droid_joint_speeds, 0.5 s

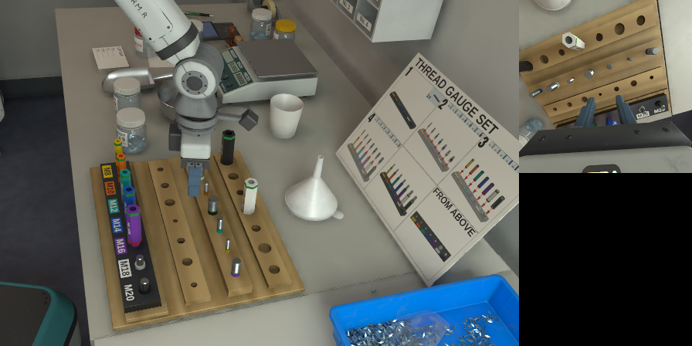R joints 2 38 103 0 39 -9, 598 -15 141, 0 0 -100, 13 -99 0, 37. Torso joints 518. Base. Camera 694 -756 782, 2 77 -63, 99 6 10

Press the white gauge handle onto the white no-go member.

[-0.19, 0.38, -0.69, 0.00, 0.31, 0.64, 0.66, 0.000, 0.000, 0.000, 0.000]
